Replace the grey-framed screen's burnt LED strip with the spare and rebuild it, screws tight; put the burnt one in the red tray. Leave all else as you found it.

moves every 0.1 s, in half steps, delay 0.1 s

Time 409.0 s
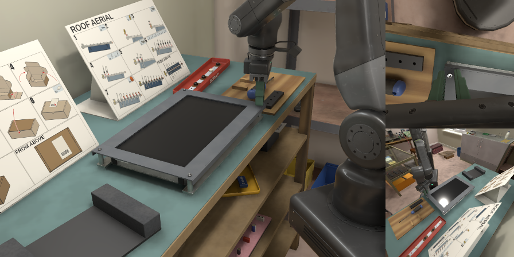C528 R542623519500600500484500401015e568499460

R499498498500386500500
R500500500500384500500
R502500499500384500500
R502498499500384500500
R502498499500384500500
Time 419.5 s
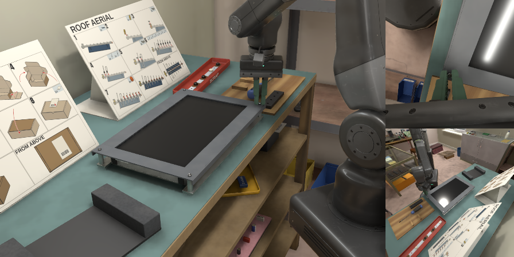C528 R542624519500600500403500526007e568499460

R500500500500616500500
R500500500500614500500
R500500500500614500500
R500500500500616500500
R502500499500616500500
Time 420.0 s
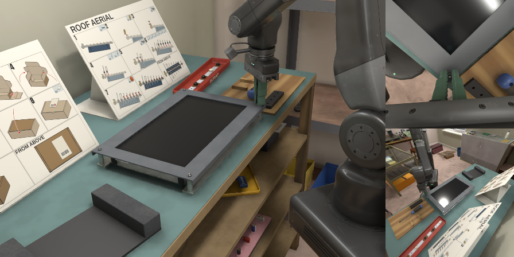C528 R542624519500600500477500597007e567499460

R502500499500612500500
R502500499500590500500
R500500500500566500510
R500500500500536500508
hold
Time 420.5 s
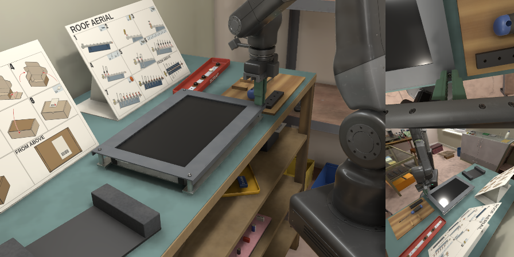C528 R542624519500600500563500578007e568499460

hold
hold
hold
R502498499500492500500
R502498499500452500500
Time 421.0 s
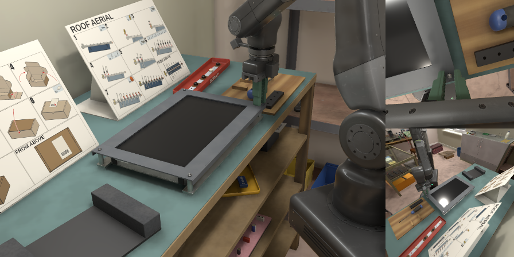C528 R542624520500600500566500575015e567499460

R502498499500410500500
R501500497500390500500
R501500497501384502500
R500500500501384502500
R500498500500386500500
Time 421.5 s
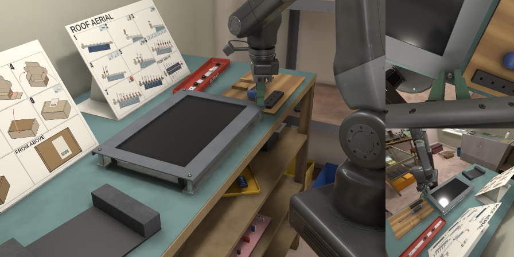C528 R542624519500600500494500600015e568499460

R502498499502386499500
R502500499500384500500
R502500499500384500500
R500500500500384500500
R502498499500384500500
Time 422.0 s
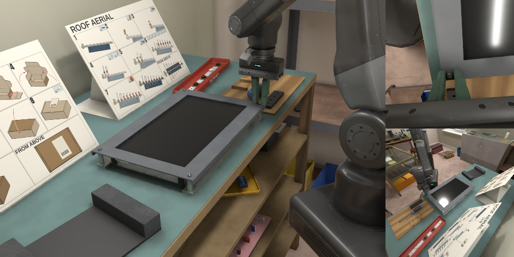C528 R542624519500600500409500542015e568499460

R502498499500386500500
R500500500500386500500
R499500498502384499500
R501500497502384499500
R502498499500386500500
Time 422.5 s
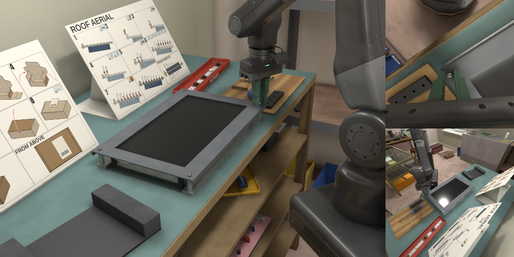C528 R542624519500600500421500439015e567499460

R500498500500386500500
R500500500500384500500
R502500499500384500500
R502500499500386500500
R502498499500386500500
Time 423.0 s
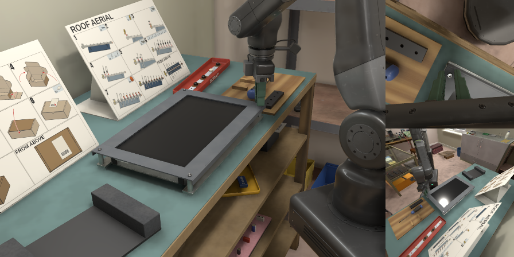C528 R542624519500600500506500400015e567499460

R502498499502384499500
R500498500502384499500
R499500498500384500500
R501500497500384500500
R502500499500390500500
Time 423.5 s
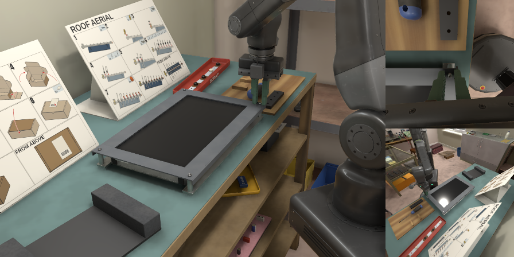C528 R542624519500600500595500468015e567499460

R502498499500410500500
R500498500500434500485
R500498500500464500500
hold
R502500499
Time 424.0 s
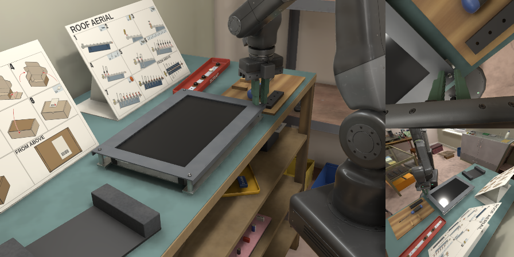C528 R542624519500600500592500539015e567499460

hold
hold
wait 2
R501500497501548502500
R501500497501596502500
R501500497498614501500
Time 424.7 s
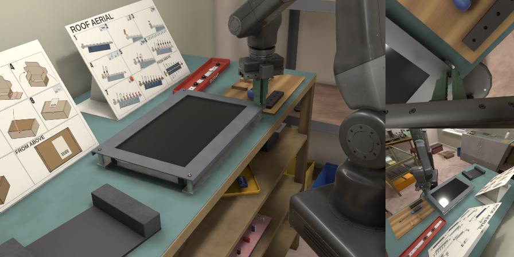C528 R542624520500600500596500526007e568499460

R501500497498616501500
R501500497500614500500
R501500497500614500500
R499500498498616501500
R499500498498616501500
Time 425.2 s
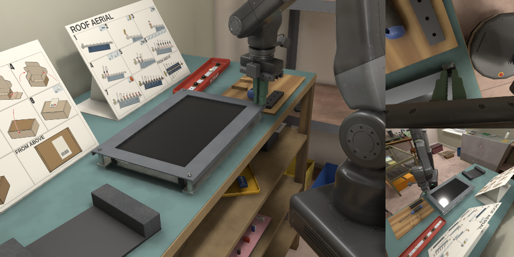C528 R542624519500600500561500421007e568499460

R499500498500616500500
R500500500500616500500
R500500500501614502500
R500500500501614502500
R500500500501616502500
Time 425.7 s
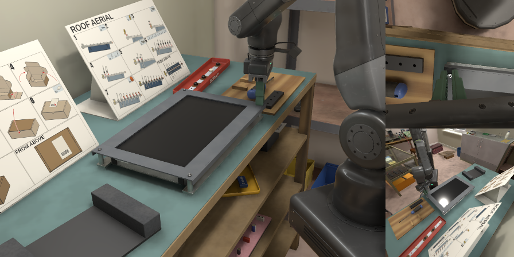C528 R542624519500600500459500409007e568499460

R500500500501616502500
R500500500501614502500
R500500500500614500500
R500500500498616501500
R500500500501616502500
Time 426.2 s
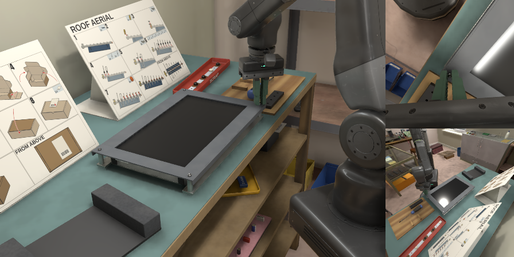C528 R542624519500600500401500483007e567499460

R500500500501616502500
R500500500500616500500
R500500500500614500500
R502500499500614500500
R502500499500616500500
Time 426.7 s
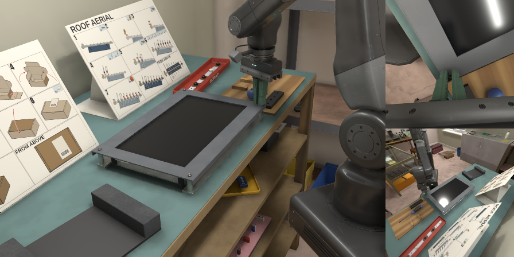C528 R542624519500600500448500585007e567499460

R502500499500616500500
R502500499500614500500
R502500499500610500500
R502500499500592500500
R502500499500566500510
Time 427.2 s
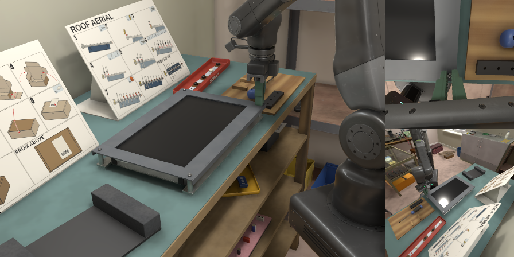C528 R542624519500600500548500588007e567499460

R502500499500536500508
hold
hold
hold
hold
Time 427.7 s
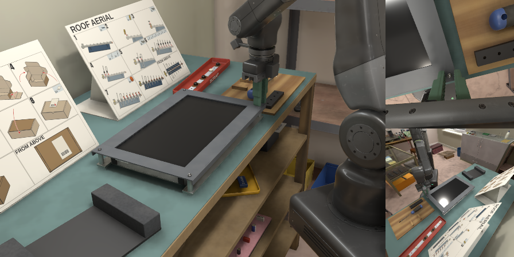C528 R542624519500600500566500575015e567499460

R500498500500492500500
R500498500500452500500
R502498499501410502500
R501500497501390502500
R501500497500384500500
R500500500502384499500
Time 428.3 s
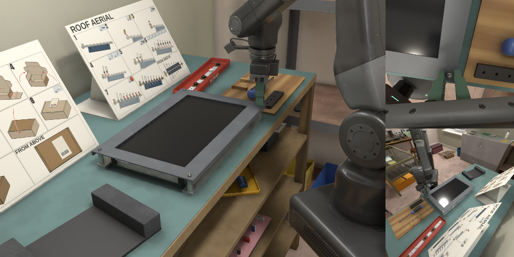C528 R542624519500600500516500599015e568499460

R500498500502384499500
R502498499500384500500
R502500499500386500500
R502500499500386500500
R502500499500384500500
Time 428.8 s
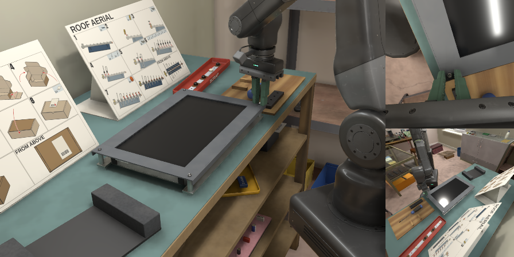C528 R542624519500600500420500560015e568499460

R500498500500384500500
R500498500500386500500
R502500499500386500500
R502500499502384499500
R499498498502384499500
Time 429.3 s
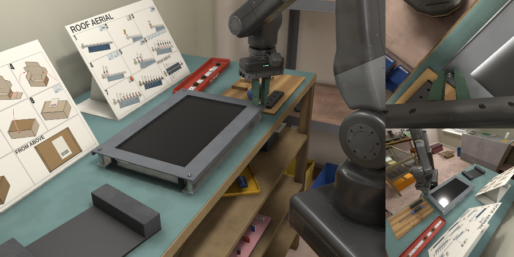C528 R542624519500600500405500468015e568499460

R499498498500384500500
R502500499500386500500
R502500499500386500500
R502498499502384499500
R500498500502384499500
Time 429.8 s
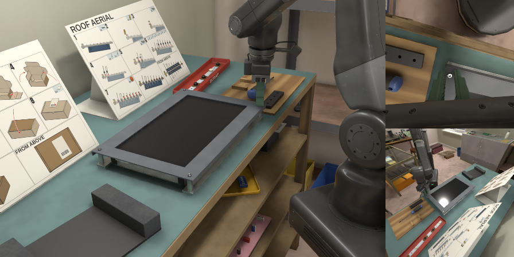C528 R542624519500600500494500400015e568499460

R500500500500384500500
R502500499500386500500
R502500499500386500500
R501498497500384500500
R500498500500384500500
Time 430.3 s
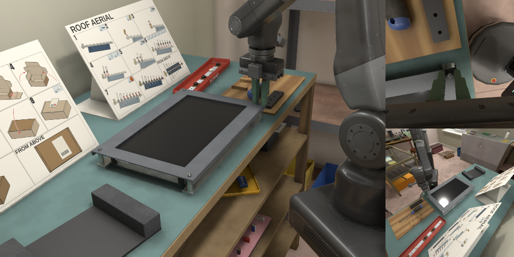C528 R542624519500600500586500448015e567499460

R500498500500390500500
R502500499500410500500
R502500499501434502485
R502500499501464502500
hold
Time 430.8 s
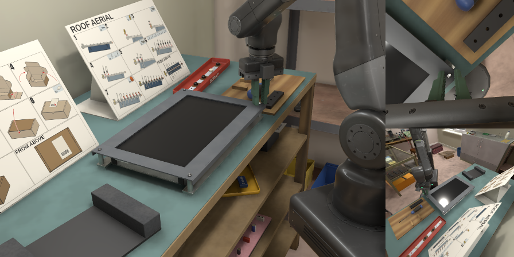C528 R542624519500600500594500535015e568499460

hold
hold
hold
R502498499500548500500
R502498499500596500500
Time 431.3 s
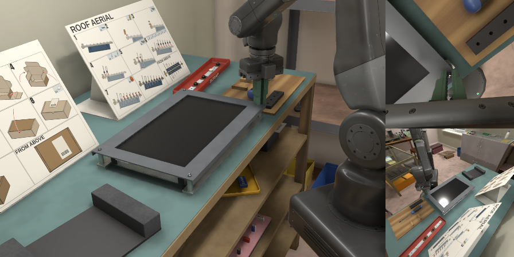C528 R542624519499600500593501536007e568499460

R502498499500614500500
R502498499500614500500
R502498499500614500500
R500498500500614500500
R500498500498616501500
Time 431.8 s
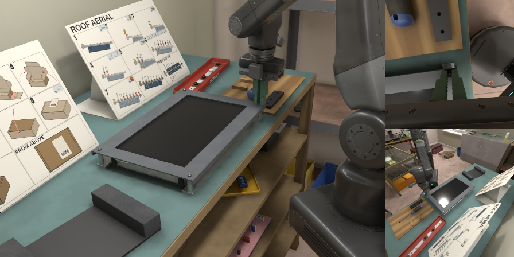C528 R542624519500600500577500436007e568499460

R500498500498616501500
R500498500500616500500
R500498500500616500500
R500498500500614500500
R500498500500614500500
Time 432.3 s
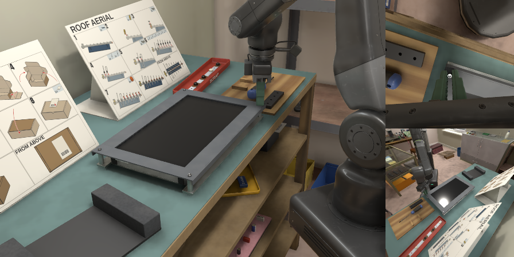C528 R542624519500600500479500402007e568499460

R500498500500616500500
R500498500500616500500
R500498500501614502500
R500498500501614502500
R500498500501616502500
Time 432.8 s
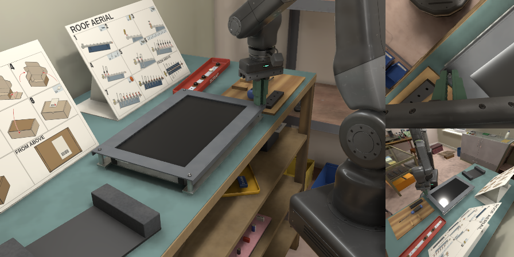C528 R542624519500600500404500472007e567499460

R500498500500616500500
R500498500500616500500
R500498500501616502500
R500498500501614502500
R502498499500614500500
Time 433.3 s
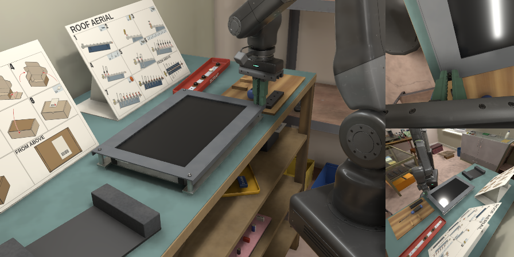C528 R542624519500600500431500572007e567499460

R502498499500616500500
R502498499500616500500
R502498499500616500500
R500498500500612500500
R500498500501592502500
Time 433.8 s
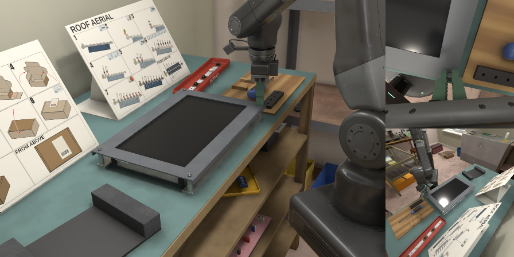C528 R542624519500600500530500595007e567499460

R502498499501568502500
R502498499500538500500
hold
hold
R502498499500502500510
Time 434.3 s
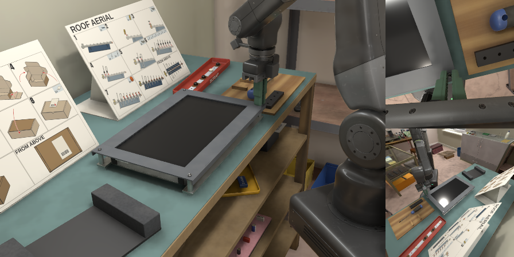C528 R542624519500600500566500575007e567499460

R502498499500502500508
hold
hold
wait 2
R500480500500496500500
R501462502501486502500
